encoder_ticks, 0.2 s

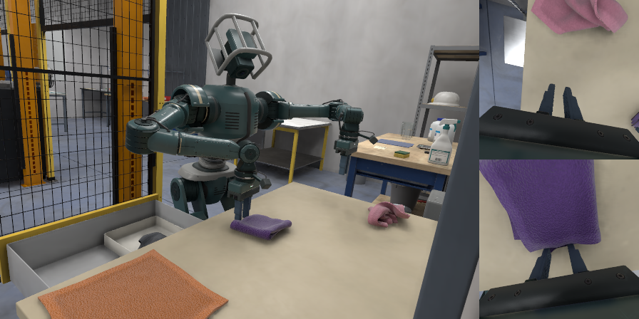R joints 73 55 -87 117 -104 85 -132, 392 -215 173, 1 0 -100, 25 -97 0, 33. L joints 97 48 -94 101 -85 91 -115, 469 219 289, 0 1 -100, 21 -98 -1, 18. Torso joints 377. Base. Camera 1024 -820 568, -72 65 -24, 66 75 8
2877,2674,1063,3384,866,3013,546,33,3150,2589,980,3193,1076,3082,739,18,377,0,0,2048

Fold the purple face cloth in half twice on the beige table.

2875,2674,1062,3382,864,3011,545,33,3150,2589,980,3193,1076,3082,739,18,377,0,0,2048
